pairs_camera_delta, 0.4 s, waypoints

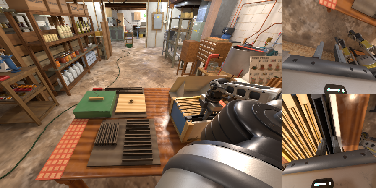R 369 129 609, 0 82 58, 12 57 -81, 20. L -398 238 211, 0 81 58, 99 -7 9, 34. Base. Head -46 36. Camera 645, 0 -81 -58

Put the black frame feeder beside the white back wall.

R: position x=+0 y=+0 z=+0 rotation rx=+0.0 ry=+0.3 rz=-0.4 grip=+15 | L: position x=+0 y=+0 z=+0 | base forward=+0 left=+0 turn_left=+0.0
